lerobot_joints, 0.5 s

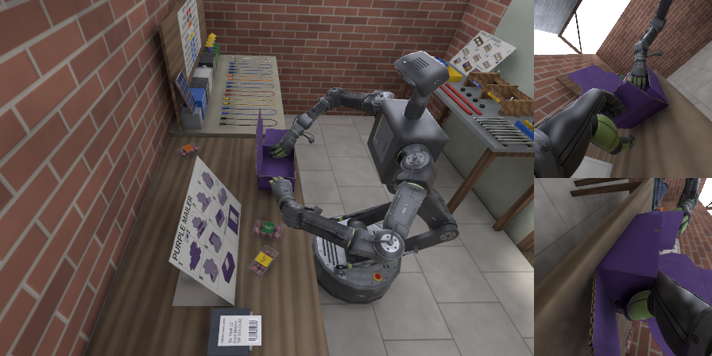R joints 58 55 -74 113 48 -32 -37, 530 -143 23, 75 -5 -66, 5 100 -2, 0, tips 18 40 124, 24 51 125, 5 52 124, -12 51 122, -28 51 109. L joints 54 58 -54 88 136 -56 -83, 507 187 92, 24 -53 -82, -6 83 -55, 47, tips 15 -16 124, 21 -77 125, 4 -78 125, -13 -78 121, -28 -80 109. Torso joints 306. Base. Camera 561 972 905, 0 -73 -68, -100 -4 4
{"right_j1.pos": 57.8, "right_j2.pos": 55.3, "right_j3.pos": -73.6, "right_j4.pos": 112.9, "right_j5.pos": 48.1, "right_j6.pos": -32.3, "right_j7.pos": -37.0, "right_grip.pos": 0, "right_thumb_x.pos": 17.5, "right_thumb_y.pos": 39.7, "right_thumb_z.pos": 124.0, "right_index_x.pos": 24.4, "right_index_y.pos": 51.5, "right_index_z.pos": 124.7, "right_middle_x.pos": 4.5, "right_middle_y.pos": 51.9, "right_middle_z.pos": 124.4, "right_ring_x.pos": -12.5, "right_ring_y.pos": 50.9, "right_ring_z.pos": 121.9, "right_little_x.pos": -27.5, "right_little_y.pos": 50.6, "right_little_z.pos": 109.3, "left_j1.pos": 53.7, "left_j2.pos": 57.8, "left_j3.pos": -54.3, "left_j4.pos": 88.1, "left_j5.pos": 136.4, "left_j6.pos": -55.9, "left_j7.pos": -82.8, "left_grip.pos": 49, "left_thumb_x.pos": 14.6, "left_thumb_y.pos": -16.1, "left_thumb_z.pos": 124.1, "left_index_x.pos": 20.9, "left_index_y.pos": -77.1, "left_index_z.pos": 125.2, "left_middle_x.pos": 3.9, "left_middle_y.pos": -78.3, "left_middle_z.pos": 124.9, "left_ring_x.pos": -12.8, "left_ring_y.pos": -77.7, "left_ring_z.pos": 121.5, "left_little_x.pos": -27.9, "left_little_y.pos": -79.7, "left_little_z.pos": 109.4, "t1.pos": 306.3, "forward.pos": 0.0, "left.pos": 0.0, "turn_left.pos": 0.0}

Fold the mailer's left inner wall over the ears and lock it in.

{"right_j1.pos": 55.7, "right_j2.pos": 55.4, "right_j3.pos": -73.6, "right_j4.pos": 112.6, "right_j5.pos": 44.8, "right_j6.pos": -30.7, "right_j7.pos": -36.3, "right_grip.pos": 0, "right_thumb_x.pos": 20.0, "right_thumb_y.pos": 72.6, "right_thumb_z.pos": 106.1, "right_index_x.pos": 19.2, "right_index_y.pos": 35.4, "right_index_z.pos": 116.6, "right_middle_x.pos": 4.7, "right_middle_y.pos": 46.6, "right_middle_z.pos": 121.5, "right_ring_x.pos": -11.7, "right_ring_y.pos": 46.1, "right_ring_z.pos": 119.7, "right_little_x.pos": -27.4, "right_little_y.pos": 49.6, "right_little_z.pos": 108.9, "left_j1.pos": 61.0, "left_j2.pos": 51.2, "left_j3.pos": -57.9, "left_j4.pos": 86.0, "left_j5.pos": 133.8, "left_j6.pos": -60.0, "left_j7.pos": -79.3, "left_grip.pos": 48, "left_thumb_x.pos": 14.7, "left_thumb_y.pos": -16.1, "left_thumb_z.pos": 124.1, "left_index_x.pos": 20.8, "left_index_y.pos": -76.7, "left_index_z.pos": 125.4, "left_middle_x.pos": 3.9, "left_middle_y.pos": -77.3, "left_middle_z.pos": 125.9, "left_ring_x.pos": -12.9, "left_ring_y.pos": -77.9, "left_ring_z.pos": 121.4, "left_little_x.pos": -27.8, "left_little_y.pos": -79.9, "left_little_z.pos": 109.3, "t1.pos": 307.2, "forward.pos": 0.0, "left.pos": 0.0, "turn_left.pos": 0.0}
